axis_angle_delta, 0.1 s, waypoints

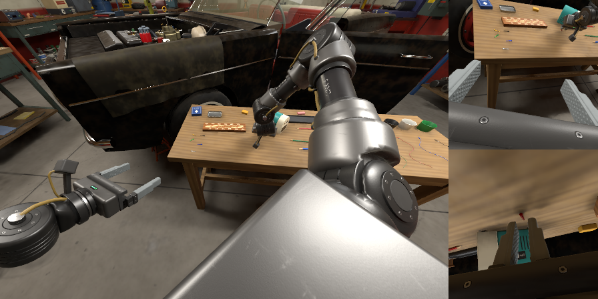R 461 -619 28, 37 -61 -71, 85 52 0, 15. L 443 -17 209, 37 -83 -41, -91 -42 4, 110. Camera 112 -51 563, 53 -43 -73, -64 -77 0

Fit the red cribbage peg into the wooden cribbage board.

right position: 0.5 -0.8 -1.4; rotation: 0.84 0.24 0.48 0.9
left position: 0.0 0.0 0.0
